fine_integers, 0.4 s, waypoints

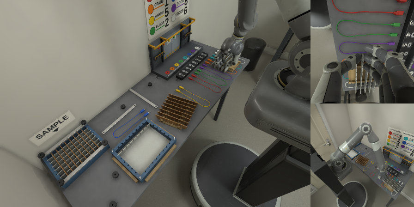R 383 -344 890, 15 -1 -99, 98 -8 15, 5, tips 0 -15 176, 30 13 178, 0 14 178, -30 13 178. Base. Camera 165 565 1556, 43 -47 -77, -79 -61 -7
38277,-34387,88988,22308,20475,1585,549,0,-1517,17568,3034,1340,17795,0,1363,17811,-3034,1332,17809,0,0,0

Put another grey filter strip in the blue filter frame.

35749,-47029,88105,22405,20288,1563,536,0,-1530,17588,3034,1352,17804,0,1351,17815,-3034,1366,17822,19,0,0
